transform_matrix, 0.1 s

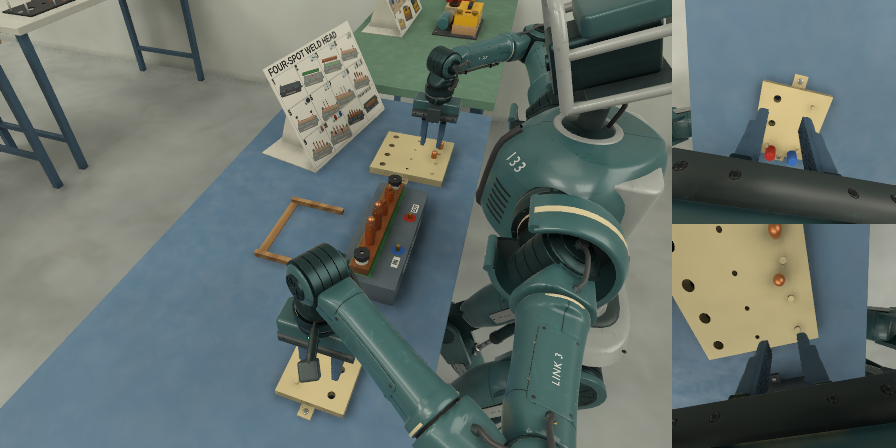R 304 -303 108, 0 1 -100, -100 0 0, 30. L 329 402 121, 0 1 -100, 100 1 0, 35. Base. Camera 184 723 736, 26 -69 -68, -94 -35 -1
right matrix: 0.003 -1.000 -0.001 0.304 -1.000 -0.003 0.010 -0.303 -0.010 0.001 -1.000 0.108; gripper: 0.030
left matrix: -0.006 1.000 -0.003 0.329 1.000 0.006 0.009 0.402 0.009 -0.003 -1.000 0.121; gripper: 0.035
base: 0.000 0.000 0.000

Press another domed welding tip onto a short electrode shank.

right matrix: 0.002 -1.000 -0.002 0.299 -1.000 -0.002 0.000 -0.348 0.000 0.002 -1.000 0.098
left matrix: -0.006 1.000 -0.003 0.329 1.000 0.006 0.010 0.402 0.011 -0.003 -1.000 0.121
